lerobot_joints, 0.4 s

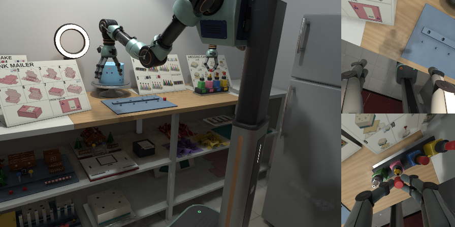R joints 23 55 61 47 -96 112, 447 -650 190, -3 -2 -100, -72 -70 4, 11, tips 0 -15 145, 12 13 146, -12 13 147. L joints 38 -5 78 -5 -115 91, 590 196 220, 0 0 -100, 0 -100 0, 126, tips 0 75 145, 12 -74 147, -12 -74 147. Torso joints 891. Base. Camera -432 1062 466, 55 -77 -32, -80 -60 6
{"right_j1.pos": 22.5, "right_j2.pos": 54.6, "right_j3.pos": 61.4, "right_j4.pos": 47.3, "right_j5.pos": -95.5, "right_j6.pos": 112.5, "right_grip.pos": 9, "right_thumb_x.pos": 0.0, "right_thumb_y.pos": -15.1, "right_thumb_z.pos": 145.3, "right_index_x.pos": 11.5, "right_index_y.pos": 13.0, "right_index_z.pos": 146.3, "right_middle_x.pos": -11.5, "right_middle_y.pos": 12.9, "right_middle_z.pos": 146.7, "left_j1.pos": 37.8, "left_j2.pos": -5.5, "left_j3.pos": 77.7, "left_j4.pos": -4.8, "left_j5.pos": -115.4, "left_j6.pos": 91.4, "left_grip.pos": 100, "left_thumb_x.pos": 0.0, "left_thumb_y.pos": 75.1, "left_thumb_z.pos": 145.5, "left_index_x.pos": 11.5, "left_index_y.pos": -74.1, "left_index_z.pos": 146.5, "left_middle_x.pos": -11.5, "left_middle_y.pos": -74.1, "left_middle_z.pos": 146.5, "t1.pos": 891.2, "forward.pos": 0.0, "left.pos": 0.0, "turn_left.pos": 0.0}

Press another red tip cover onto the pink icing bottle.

{"right_j1.pos": 24.1, "right_j2.pos": 53.3, "right_j3.pos": 58.9, "right_j4.pos": 45.1, "right_j5.pos": -94.5, "right_j6.pos": 111.0, "right_grip.pos": 0, "right_thumb_x.pos": 0.0, "right_thumb_y.pos": -4.0, "right_thumb_z.pos": 141.2, "right_index_x.pos": 11.5, "right_index_y.pos": 7.0, "right_index_z.pos": 144.1, "right_middle_x.pos": -11.5, "right_middle_y.pos": -1.1, "right_middle_z.pos": 140.7, "left_j1.pos": 37.8, "left_j2.pos": -5.5, "left_j3.pos": 77.7, "left_j4.pos": -4.8, "left_j5.pos": -115.5, "left_j6.pos": 91.3, "left_grip.pos": 100, "left_thumb_x.pos": 0.0, "left_thumb_y.pos": 75.2, "left_thumb_z.pos": 145.4, "left_index_x.pos": 11.5, "left_index_y.pos": -74.1, "left_index_z.pos": 146.5, "left_middle_x.pos": -11.5, "left_middle_y.pos": -74.1, "left_middle_z.pos": 146.5, "t1.pos": 891.2, "forward.pos": 0.0, "left.pos": 0.2, "turn_left.pos": 0.0}
